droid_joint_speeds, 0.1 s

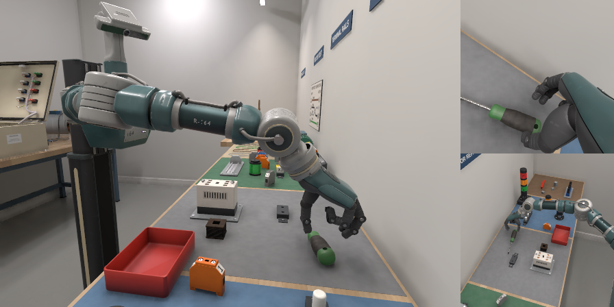R joints 93 38 -106 48 113 -45 -5, 751 -268 65, -4 14 -99, 98 21 -1, 54, tips 15 12 124, 24 81 125, 7 81 125, -10 40 64, -22 39 59. Torso joints 595. Base. Camera 713 -770 302, -30 94 -19, 95 30 0

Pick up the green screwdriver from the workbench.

[0.00, 0.00, 0.00, 0.00, 0.00, 0.00, 0.00, 0.44, 0.000, 0.000, 0.000, 0.000, 0.000, 0.000, 0.000, 0.000, 0.000, 0.000, 0.000, 0.000, 0.000, 0.000, 0.000, 0.000, 0.000, 0.000, 0.00]
